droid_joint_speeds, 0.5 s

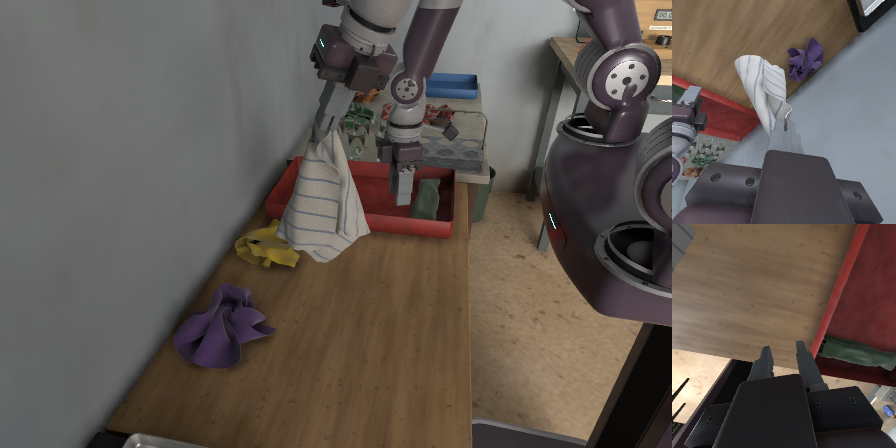R joints -6 27 23 112 0 18 -19, 395 -151 947, 0 0 -100, 43 -90 0, 35. L joints -15 -5 28 97 0 34 140, 477 74 1181, 42 -12 -90, 76 59 28, 3. Torso joints 777. Base. Camera 297 685 1419, 23 -81 -55, -97 -26 -2

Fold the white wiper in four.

[0.00, 0.00, 0.00, 0.00, 0.00, 0.00, 0.00, 0.63, 0.02, 0.01, -0.01, -0.01, -0.01, 0.02, 0.67, 1.00, 0.000, 0.000, 0.000, 0.000]
